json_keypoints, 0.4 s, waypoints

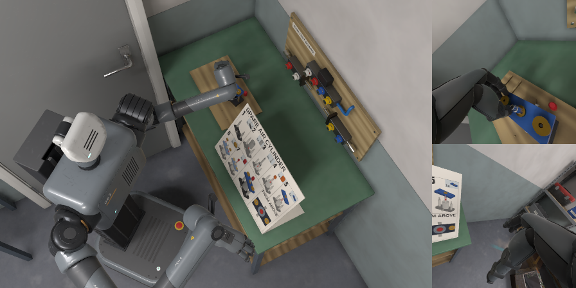R 506 2 295, 0 0 -100, 100 0 0, 96, tips 17 -13 122, 29 106 123, 6 107 125, -18 107 121. L 181 669 108, 0 0 -100, 54 -84 0, 23, tips 17 -28 124, 25 -68 125, 6 -67 125, -13 -40 66. Camera 621 -265 1745, -20 35 -91, 91 41 -4
{"right": {"points": [506.0, 2.5, 415.0, 448.0, 2.4, 295.1, 564.0, 2.4, 295.0], "thumb": [16.8, -12.7, 121.9], "index": [29.1, 105.9, 123.5], "middle": [5.6, 107.0, 124.6], "ring": [-18.0, 106.8, 121.1]}, "left": {"points": [180.9, 668.3, 228.3, 193.0, 650.7, 108.3, 169.8, 686.7, 108.3], "thumb": [17.1, -27.9, 124.0], "index": [25.4, -67.6, 125.1], "middle": [5.6, -66.9, 125.1], "ring": [-13.1, -40.0, 66.3]}}

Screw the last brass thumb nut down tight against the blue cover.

{"right": {"points": [505.1, 2.3, 415.5, 447.1, 2.3, 295.5, 563.1, 2.3, 295.5]}, "left": {"points": [181.1, 668.4, 228.0, 187.1, 658.4, 108.0, 173.7, 677.6, 108.1], "thumb": [18.1, -39.5, 120.8], "index": [25.3, -61.4, 123.7], "middle": [5.6, -61.0, 123.2], "ring": [-13.1, -40.0, 63.4]}}
